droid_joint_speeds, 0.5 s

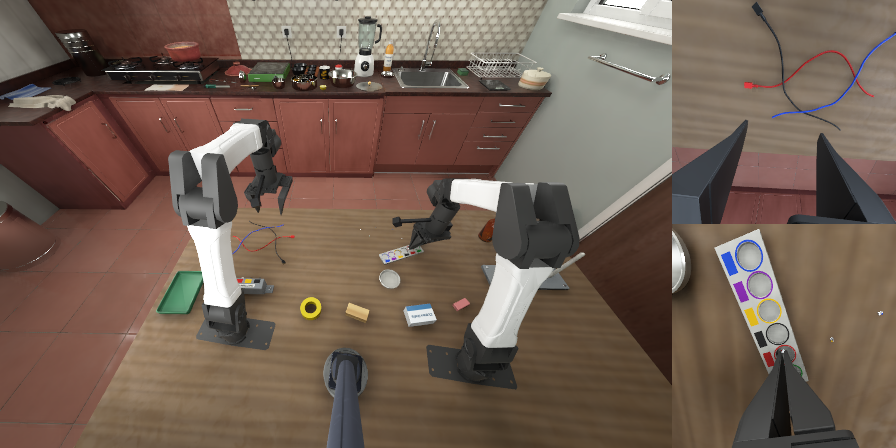R joints 9 23 101 57 83 79, 390 -183 20, -5 11 -99, 94 35 -1, 3. L joints 1 25 73 82 90 1, 398 296 121, -1 0 -100, 0 100 0, 75. Camera -83 11 643, 65 9 -75, 14 -99 0

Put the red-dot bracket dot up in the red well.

[0.00, 0.01, 0.01, -0.03, 0.00, 0.00, 0.76, 0.00, 0.00, 0.00, 0.00, 0.00, 0.00, 0.00]
